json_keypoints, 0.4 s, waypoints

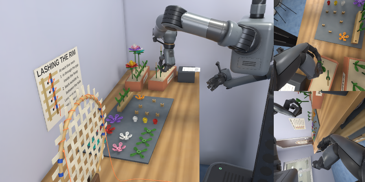R 217 -57 941, -34 83 44, 64 55 -53, 50, tips 17 13 124, 27 79 125, 6 80 125, -16 80 121. L 525 40 1003, 57 -23 -79, 67 -44 60, 0, tips 17 -36 107, 24 -52 109, 6 -44 67, -13 -41 60. Base. Camera -26 1328 1491, 45 -79 -41, -88 -47 -5
{"right": {"points": [258.6, -156.9, 888.2, 194.9, -76.5, 959.6, 240.0, -38.1, 922.3], "thumb": [17.2, 13.4, 123.8], "index": [26.5, 79.5, 124.8], "middle": [5.6, 80.2, 124.7], "ring": [-15.6, 80.3, 121.2]}, "left": {"points": [456.9, 67.0, 1097.9, 531.7, 35.6, 1008.9, 518.3, 44.4, 996.8], "thumb": [17.0, -36.4, 107.4], "index": [24.4, -52.4, 109.3], "middle": [5.6, -43.9, 66.9], "ring": [-13.3, -41.3, 60.0]}, "base": [0.0, 0.0, 0.000]}

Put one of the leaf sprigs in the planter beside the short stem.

{"right": {"points": [258.6, -156.4, 888.3, 194.8, -76.0, 959.7, 240.1, -37.5, 922.3], "thumb": [17.2, 12.8, 123.8], "index": [26.6, 79.0, 124.8], "middle": [5.6, 80.7, 124.7], "ring": [-15.9, 79.8, 121.1]}, "left": {"points": [457.0, 66.5, 1093.1, 531.6, 34.6, 1004.2, 518.3, 43.4, 992.1], "thumb": [17.9, -40.0, 106.0], "index": [24.5, -49.0, 107.5], "middle": [5.6, -43.9, 66.8], "ring": [-13.2, -41.3, 59.9]}}
